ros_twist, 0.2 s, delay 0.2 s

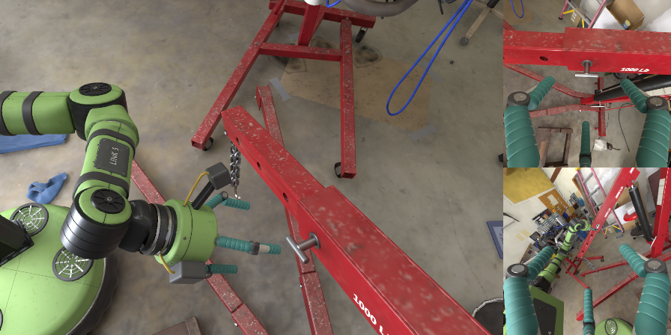R 449 -117 1170, 22 97 -7, 97 -23 -9, 102. L 580 524 1026, 46 67 -58, 67 17 73, 102. Camera 668 401 1550, -32 34 -88, 65 76 7

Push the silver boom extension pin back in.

right_twist: {linear: {x: 0.000, y: 0.000, z: 0.000}, angular: {x: 0.00, y: 0.00, z: 0.00}}
right_gripper: {position: 0.102}
left_twist: {linear: {x: 0.000, y: 0.000, z: 0.000}, angular: {x: 0.00, y: 0.00, z: 0.00}}
left_gripper: {position: 0.102}
